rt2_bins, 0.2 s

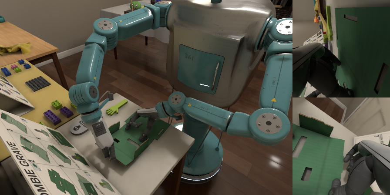R 617 -78 798, -3 -15 -99, 31 94 -15, 30, tips 16 17 107, 15 80 108, 6 44 74. L 479 -71 770, 74 -3 -67, 2 100 -2, 43, tips 9 -8 124, 12 -89 125, 6 -44 73. Base. Camera 805 279 1337, -59 -52 -62, -65 76 -1

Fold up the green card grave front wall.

0 122 127 130 128 128 148 192 128 128 128 128 127 128 128 128 128 128 128 128 128 128 128 142 128 128 128 128 128 128 128 128 128 128 128 128
